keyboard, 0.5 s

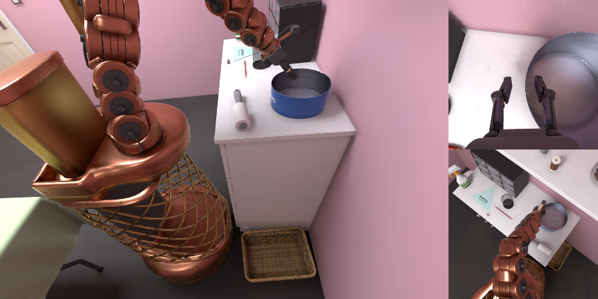R 206 402 747, 62 78 9, 14 1 -99, 45. Camera 1323, -9 73 68, 99 13 0

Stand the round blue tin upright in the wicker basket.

> d4 f9
